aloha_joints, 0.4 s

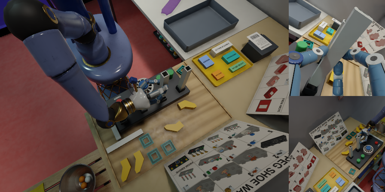R joints 22 40 15 115 69 81 -62, 451 182 208, -8 99 -14, 100 8 -1, 23, tips 0 -25 147, 13 10 144, -13 10 144. Torso joints 521. Base. Camera 660 16 726, -37 14 -92, 48 88 -6
[0.376, 0.703, 0.263, 2.000, 1.199, 1.408, -1.074, 0.16, 0.000, -0.025, 0.147, 0.013, 0.010, 0.144, -0.013, 0.010, 0.144, 0.521, 0.000, 0.000, 0.000]

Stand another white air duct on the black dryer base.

[0.369, 0.734, 0.257, 1.973, 1.179, 1.408, -1.071, 0.06, 0.000, -0.015, 0.143, 0.009, 0.005, 0.142, -0.009, 0.005, 0.141, 0.521, 0.000, 0.000, 0.000]
